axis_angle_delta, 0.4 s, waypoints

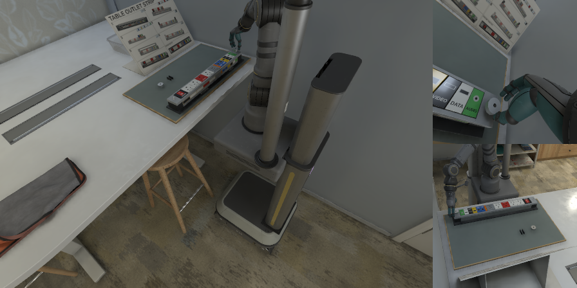R 381 -303 1078, 0 1 -100, 94 -34 0, 32, tips 8 16 104, 18 60 105, 4 60 105. Base. Camera -219 618 1607, 42 -48 -77, -80 -59 -6

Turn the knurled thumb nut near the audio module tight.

position: -1.5 4.2 0.1; rotation: -0.02 -0.98 0.20 0.1; gripper: 2.8; thumb: 0.8 0.4 -0.1; index: 0.0 0.0 0.0; middle: 0.0 -0.1 0.1
base: 0.0 0.0 0.0
